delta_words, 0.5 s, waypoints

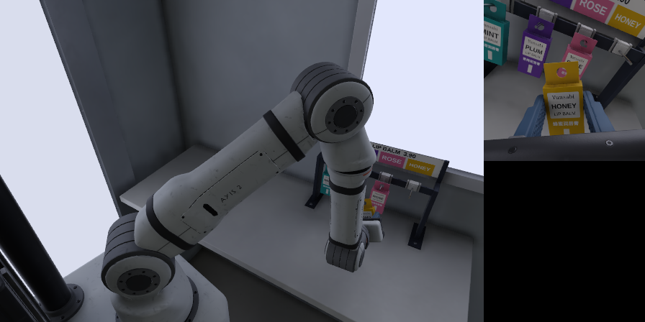R 321 627 617, 53 33 78, 83 -41 -39, 45. Base. Camera 1594, -2 57 82, 100 4 0

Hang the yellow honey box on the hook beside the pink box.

R right 64 up 9 near 24 tipaway 24 cw 4 tipleft 9 close 3 B500500500
